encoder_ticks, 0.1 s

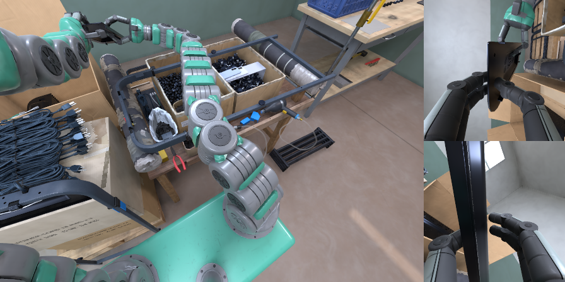R joints -13 26 18 5 97 30 -71, 921 -82 1140, 38 89 24, 37 -38 84, 5, tips 0 -23 142, 12 -1 143, -12 -1 143. L joints -17 4 -2 29 4 -10 0, 753 -7 1215, 95 -27 -16, -15 6 -99, 0, tips 0 7 144, 12 -7 146, -12 -6 146. Camera 10 -37 1478, 46 -29 -84, -53 -85 0
1901,2346,2254,2106,3150,2392,1236,5,0,-23,142,12,-1,143,-12,-1,143,1850,2089,2023,2382,2091,1938,2053,0,0,7,144,12,-7,146,-12,-6,146

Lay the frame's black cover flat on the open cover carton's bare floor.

1898,2345,2257,2107,3147,2393,1231,53,0,-49,144,12,30,146,-12,30,146,1849,2089,2023,2382,2091,1937,2053,0,0,-29,117,12,23,128,-12,26,126
